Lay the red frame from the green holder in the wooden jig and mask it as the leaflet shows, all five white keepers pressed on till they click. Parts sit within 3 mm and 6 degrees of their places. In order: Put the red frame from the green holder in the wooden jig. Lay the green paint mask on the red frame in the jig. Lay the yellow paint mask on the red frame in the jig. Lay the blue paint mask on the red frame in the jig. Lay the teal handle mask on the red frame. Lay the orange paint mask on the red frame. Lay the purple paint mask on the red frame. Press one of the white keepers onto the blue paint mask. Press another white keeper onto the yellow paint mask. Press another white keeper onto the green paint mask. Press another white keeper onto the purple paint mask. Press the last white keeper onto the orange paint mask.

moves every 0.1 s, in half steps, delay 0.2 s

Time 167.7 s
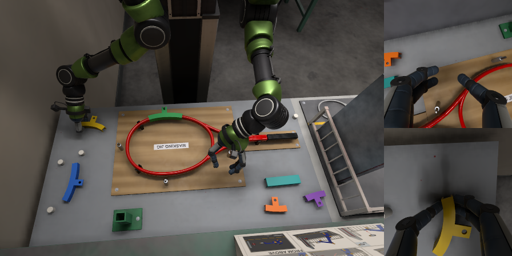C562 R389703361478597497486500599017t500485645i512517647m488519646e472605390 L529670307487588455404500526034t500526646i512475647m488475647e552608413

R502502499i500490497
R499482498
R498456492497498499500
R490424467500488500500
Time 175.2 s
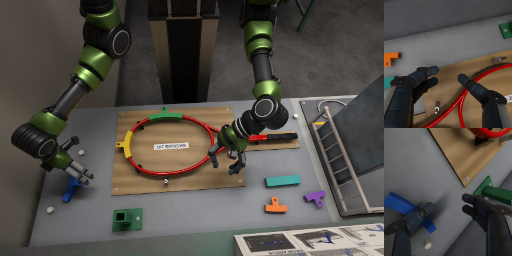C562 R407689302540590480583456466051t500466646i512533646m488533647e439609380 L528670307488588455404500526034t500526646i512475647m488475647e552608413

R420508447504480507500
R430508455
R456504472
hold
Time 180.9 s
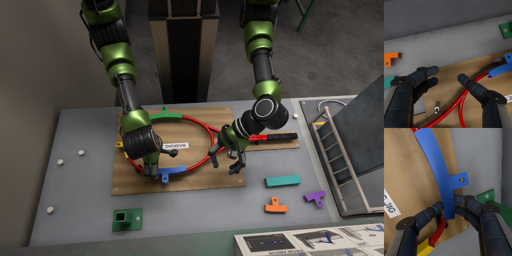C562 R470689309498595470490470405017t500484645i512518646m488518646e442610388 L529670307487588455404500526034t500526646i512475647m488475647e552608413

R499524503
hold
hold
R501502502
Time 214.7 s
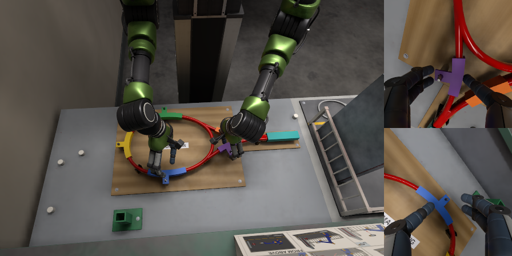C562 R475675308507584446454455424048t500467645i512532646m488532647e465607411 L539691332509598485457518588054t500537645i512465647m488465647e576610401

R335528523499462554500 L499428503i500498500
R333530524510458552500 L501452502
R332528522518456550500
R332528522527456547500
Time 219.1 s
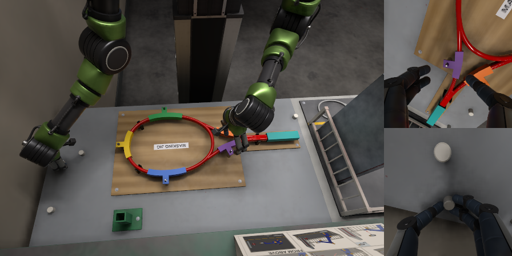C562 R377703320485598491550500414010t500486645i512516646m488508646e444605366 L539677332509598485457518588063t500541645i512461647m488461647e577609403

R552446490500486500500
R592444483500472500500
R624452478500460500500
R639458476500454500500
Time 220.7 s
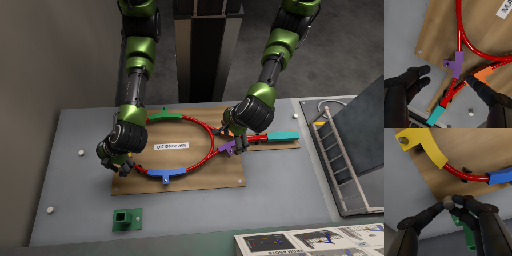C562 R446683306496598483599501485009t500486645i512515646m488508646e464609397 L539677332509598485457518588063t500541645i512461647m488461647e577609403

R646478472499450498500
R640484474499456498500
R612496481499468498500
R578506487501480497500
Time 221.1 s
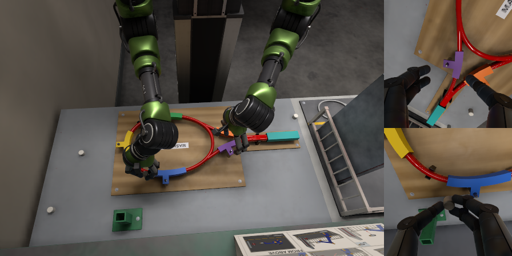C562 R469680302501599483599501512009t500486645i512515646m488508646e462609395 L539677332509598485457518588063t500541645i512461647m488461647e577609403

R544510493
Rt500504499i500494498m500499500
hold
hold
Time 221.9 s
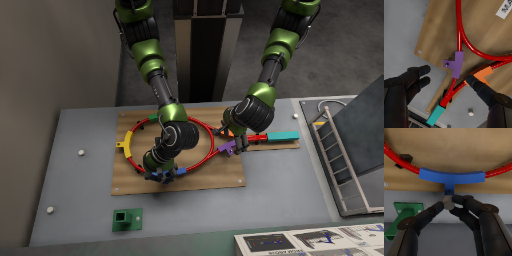C562 R479681300504599484598500521010t500485645i512515646m488509647e463610391 L539677332509598485457518588063t500541645i512461647m488461647e577609403

R504522502503500501500
R504530502
R502530503503500501500
R502528503
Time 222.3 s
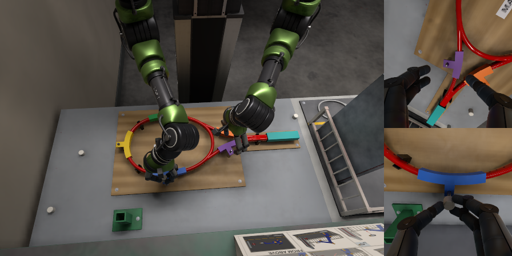C562 R479684300503599484598500521010t500486645i512515646m488509647e463610390 L539677332509598485457518588063t500541645i512461647m488461647e577609403

R500524504
R499518503
hold
hold
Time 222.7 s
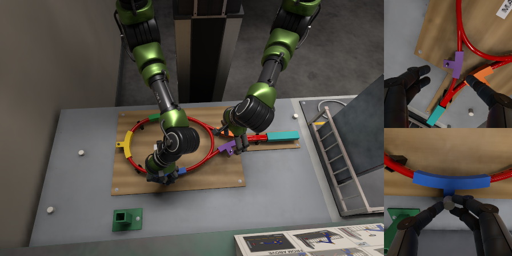C562 R479688300503599485598500521010t500486645i512515646m488509647e463610389 L539677332509598485457518588063t500541645i512461647m488461647e577609403

R501500502
R501498502
hold
Rt500506498i500492498m500497499
R501500502t500511496i500488496m500493497
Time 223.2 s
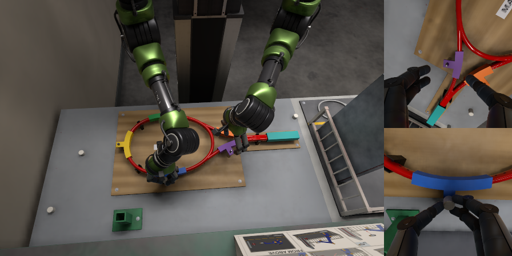C562 R479689300503599485598500521010t500485645i512515646m488509647e464610389 L539677332509598485457518588063t500541645i512461647m488461647e577609403

R501504502t500515494i500486495m500490496
R501512502i500486494
R501518502i500485494
R501522502t500516493i500484494
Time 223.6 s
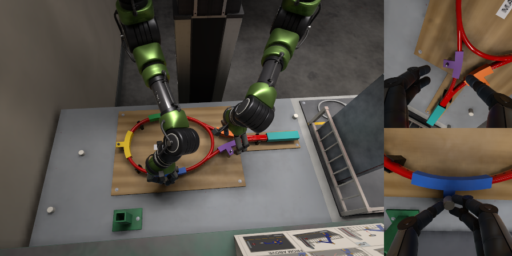C562 R479689300503599485598500521008t500486645i512515646m488507646e464610389 L539677332509598485457518588063t500541645i512461647m488461647e577609403

R499526503t500518491i500483493m500490495
R499526503t500521490i500484495m500487493
R499522503t500522489i500484495m500487493
R499512503
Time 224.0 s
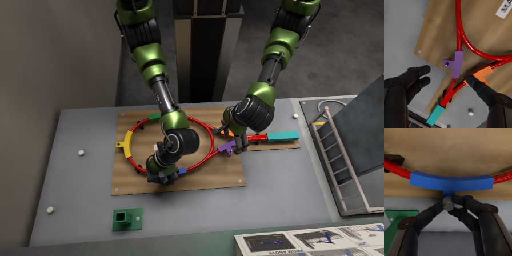C562 R479690300503599485598500521007t500486645i512514644m488504645e464610388 L539676333509598485457518588063t500541645i512461647m488461647e577609403

R499504503
R499494503
R500488504
R500488504
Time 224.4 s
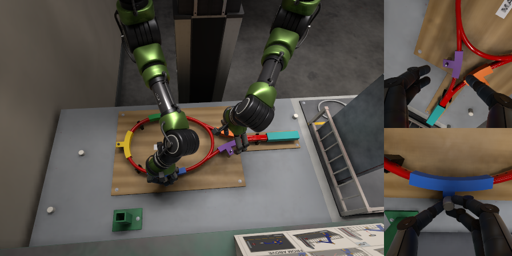C562 R479690300504599485598500521005t500486644i512514644m488502644e464610388 L539677332509598485457518588063t500541645i512461647m488461647e577610403

R502488503i500482494
hold
R502490503i500481492
hold
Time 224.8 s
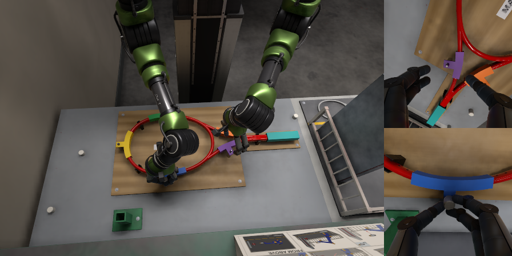C562 R479689300503599486598500521005t500487644i512515646m488502644e464610389 L539677332509598485457517588063t500541645i512461647m488461647e577610403

hold
R502494503t500511496i500490497m500495498
R502498503t500499500i500500501m500499500
Rt500499500i500501500m500502500
Rt500498500i500503500m500503500
Rt500498500i500504500m500505500
R500494504t500492500i500508500m500516502
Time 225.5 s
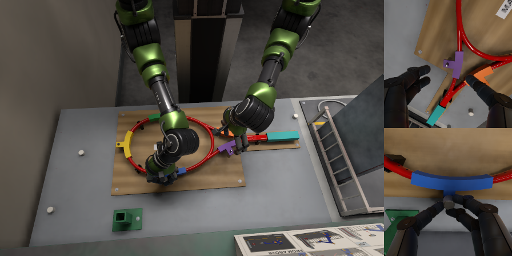C562 R479689300503599485598500521009t500484645i512517647m488502644e464610389 L539677332509598485457518588063t500541645i512461647m488461647e577609403

R500472504t500491500i500507500m500520502
R500446504t500495500i500503500m500522502
R501428502m500511501
R499424503i500499500m500503501
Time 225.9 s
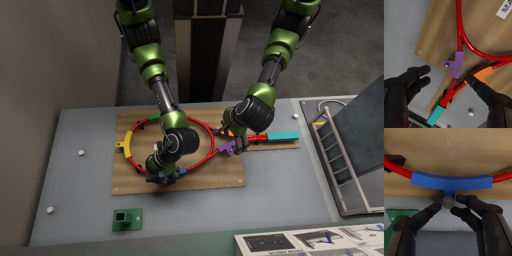C562 R479687300503599485598500521027t500477645i512524647m488518646e463610390 L539677332509598485457518588063t500541645i512461647m488461647e577609403

R499444503m500498500
hold
Rm500498500
hold
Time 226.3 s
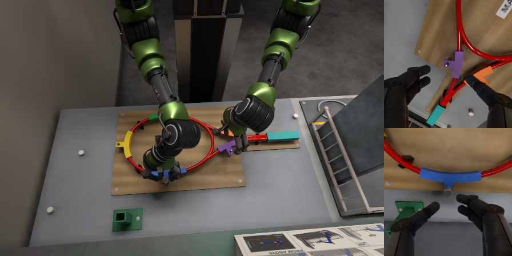C562 R479677300503599485598500521030t500477645i512523647m488524646e463610391 L539677332509598485457518588063t500541645i512461647m488461647e577609403

hold
hold
B495494506
B487485517
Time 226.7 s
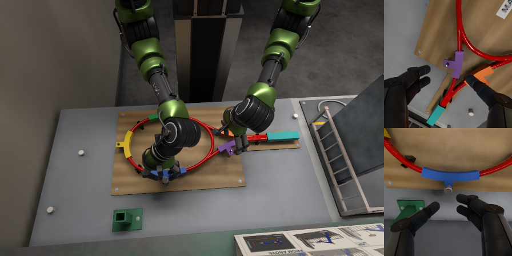C562 R479676300503599485598500521030t500477645i512523647m488523646e462610391 L539677332509598485457518588063t500541645i512461647m488461647e577609403

B478474528
B470466537
B464458545
B461454550
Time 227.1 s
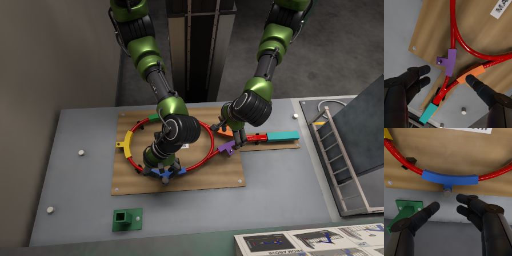C562 R478676305504599486596500528030t500477645i512523647m488523646e453610395 L535677341510599486450517585063t500541645i512461647m488461647e567609415

B461452552
B462454550
B465458546
B471465539
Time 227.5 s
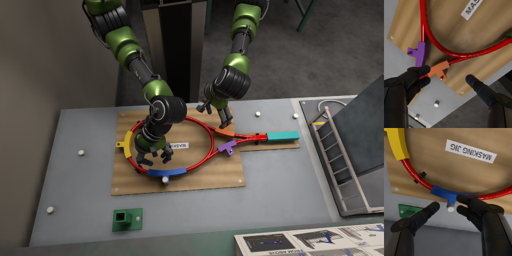C562 R472675315507599486591500542030t500477645i512523647m488523646e435610400 L522676360513598487438518577063t500541645i512461647m488461647e544609437

B478474529
B486484518
hold
R508500498
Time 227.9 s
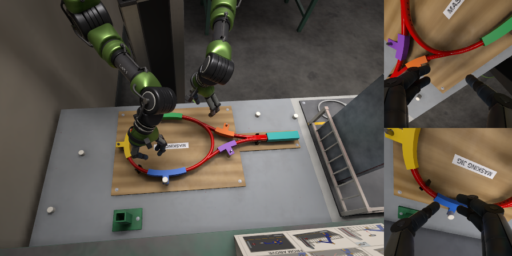C562 R467676320508599487586500550030t500477645i512523647m488522646e424610401 L514676369514598488432518571063t500541645i512461647m488461647e529609448

hold
hold
hold
hold
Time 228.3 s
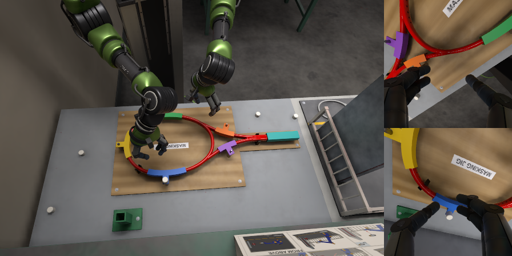C562 R469676319507599487586500551030t500477645i512523647m488522646e424610401 L516677369513598489431517570063t500541645i512461647m488461647e529609448

hold
hold
hold
hold
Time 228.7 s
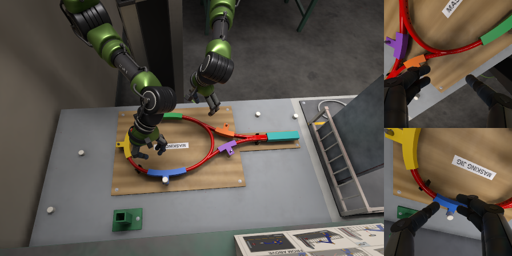C562 R468676320508599487586500550030t500477645i512523647m488522646e424610401 L515676369514598489431518571063t500541645i512461647m488461647e529609448

hold
hold
hold
R478502494500504500500t500498500i500502500m500502500
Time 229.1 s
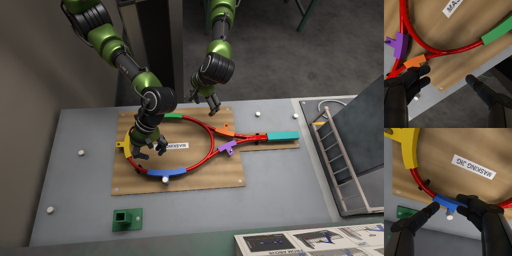C562 R469676320508599487586500551030t500477645i512523647m488522646e424610401 L515677369514598489431517571063t500541645i512461647m488461647e529609448

R457506481500508500500t500490500i500509500m500510500
R424512466498514501500m500509500
R401518454498520501500m500507500
R384520448498526501500
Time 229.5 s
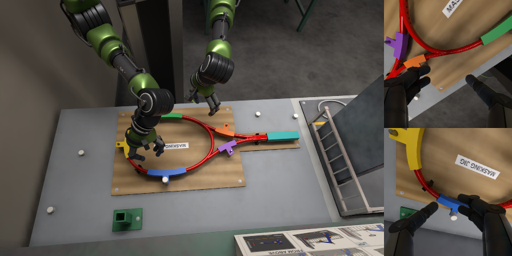C562 R463677317507599487588500547043t500469645i512529647m488529647e424610402 L515677369514598489431518571063t500541645i512461647m488461647e529609448

R374522444498530501500
R371520441497532502500
R371522441497534502500
R371522441497534502500
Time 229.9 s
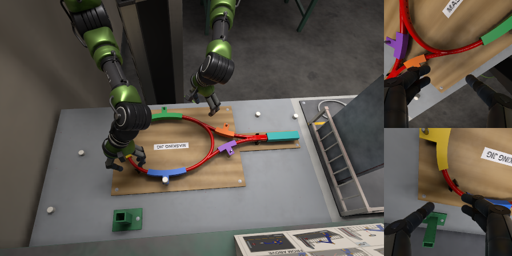C562 R445680308505599485594500534049t500467645i512532647m488532647e426610401 L515677369514598489431518571063t500541645i512461647m488461647e529609448

R371522441498536501500
R371520441498536501500
R371520441498536501500
R371520441498534501500
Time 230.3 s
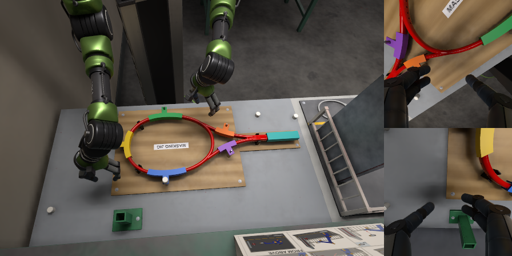C562 R424684299503599484599500516049t500467645i512532647m488532647e427610394 L515677369514598489431518571063t500541645i512461647m488461647e529609448

R368522441498534501500
R368520441498534501500
R371520441498532501500
R373518442498530501500
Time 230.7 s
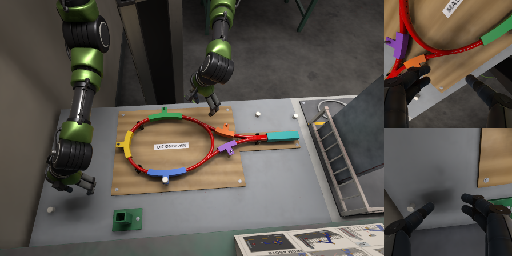C562 R404688289500599483600500497049t500467645i512532647m488532647e426608381 L515677369514598489431518571063t500541645i512461647m488461647e529609448

R381518447498526501500
R400514456498520501500
R426510469
R455504482
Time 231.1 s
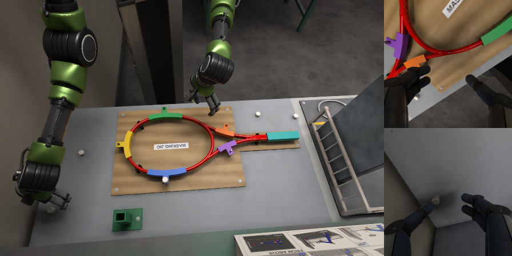C562 R385691280498598483598499482049t500467645i512532647m488532647e420603365 L515677369514598489431518571063t500541645i512461647m488461647e529609448

R479500492500504500500
hold
hold
hold
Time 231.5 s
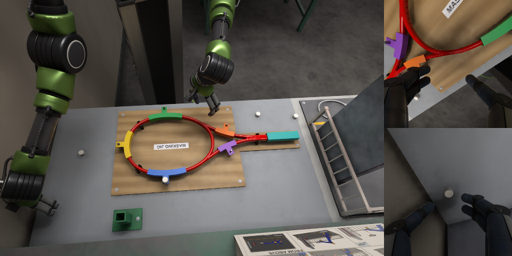C562 R379692277497599483598499479049t500467645i512532647m488532647e417601360 L515677369514598489431518571063t500541645i512461647m488461647e529609448

hold
hold
hold
R502496503
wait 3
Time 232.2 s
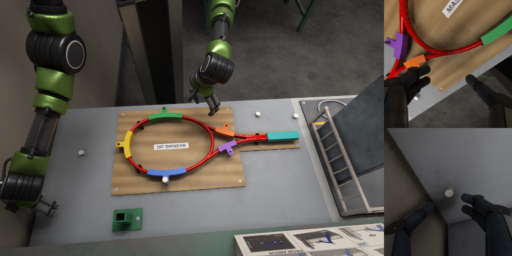C562 R379692277497599483598499479049t500467645i512532647m488532647e417601360 L515677369514598489431518571063t500541645i512461647m488461647e529609448

R504516502t500504500i500496500m500496500
R503534501499498503500i500495500m500495500
R503546501t500505500i500495500m500495500
R503548501t500505500i500495500m500495500
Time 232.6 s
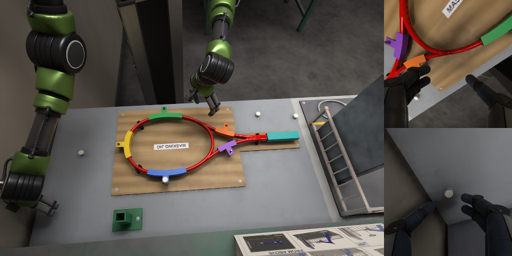C562 R379694277497598483598500479044t500469645i512529647m488529647e417600358 L515677369514598489431518571063t500541645i512461647m488461647e529609448

R502544499t500504500i500495500m500495500
R501536502t500504500i500495500m500495500
R501522502t500504500i500495500m500495500
Rt500504500i500495500m500495500
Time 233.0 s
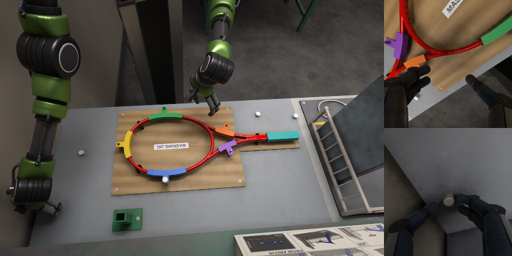C562 R379702277496598483598500480033t500474645i512524647m488524647e415596352 L515677369514598489431518571063t500541645i512461647m488461647e529609448

Rt500504500i500495500m500495500
Rt500504500i500495500m500495500
Rt500504500i500495500m500495500
Rt500504500i500495500m500495500
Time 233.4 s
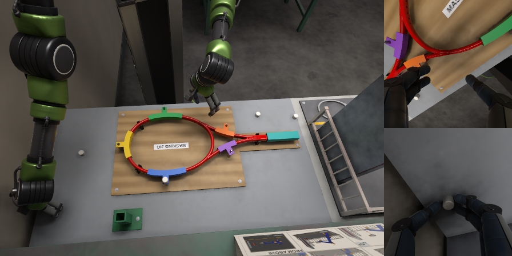C562 R380703277496598483598500480023t500479645i512519647m488518647e415595350 L515677369514598489431518570063t500541645i512461647m488461647e529609448

R500500504t500504500i500495500m500495500
Rt500504500m500495500
Rt500504500i500496500m500495500
Rt500499500i500501500m500495500
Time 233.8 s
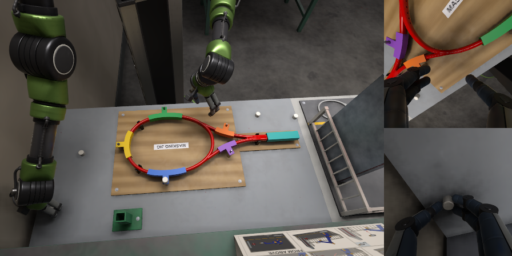C562 R380703277496598483598500480014t500483645i512515646m488512647e415595350 L515677369514598489431518571063t500541645i512461647m488461647e529609448

Rm500495500
Rt500503499i500498499m500499499
Rt500508498i500496500m500498499
Rt500511497i500493499m500497498
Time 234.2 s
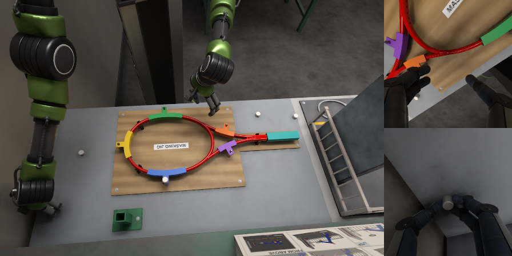C562 R380703277496598483598500480013t500482645i512515646m488509647e415595350 L515677369514598489431518571063t500541645i512461647m488461647e529609448

Rt500509497i500493498m500494497
hold
R500498504
R503480505m500495498
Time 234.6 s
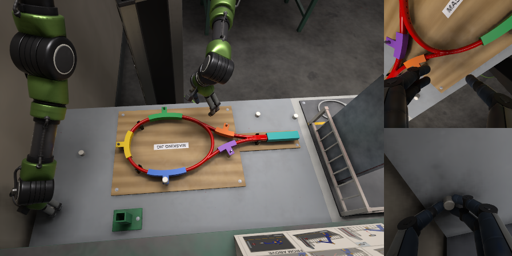C562 R380703277496598483598500480009t500486645i512515646m488508646e415595350 L515677369514598489431518571063t500541645i512461647m488461647e529609448

R510460513500498500500i500492497
R530444536500492500500
R556440564500484500500
R577446587500476500500
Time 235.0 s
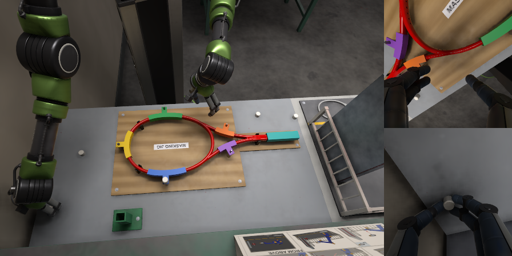C562 R381699278496598483598500481009t500486645i512515646m488508646e417600357 L515677369514598489431518571063t500541645i512461647m488461647e529609448

R588452599500472500500
R591458604500468500500
R594464605500466500500
R592466606500464500500
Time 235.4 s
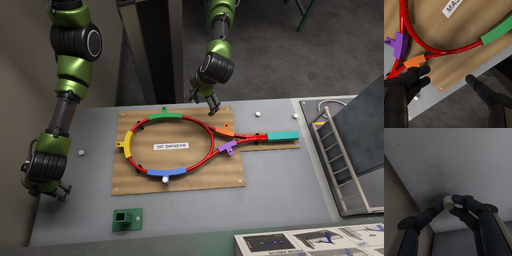C562 R393691292498598483600501495009t500486645i512515646m488508646e424608382 L515677369514598489431518570063t500541645i512461647m488461647e529609448

R592468606500464500500
R592468606500462500500
R594468605499462498500
R594470605501464497500
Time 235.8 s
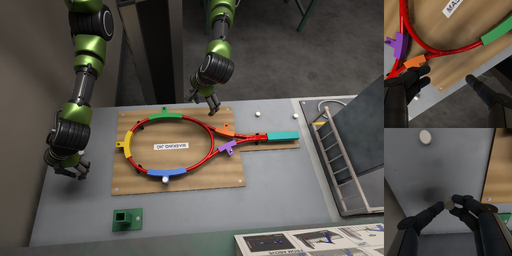C562 R408686308501598483599501514009t500486645i512515646m488508646e427610404 L515677369514598489431518571063t500541645i512461647m488461647e529609448

R593472603501466497500
R589474601501468497500
R584478597501472497500
R566490577501480497500
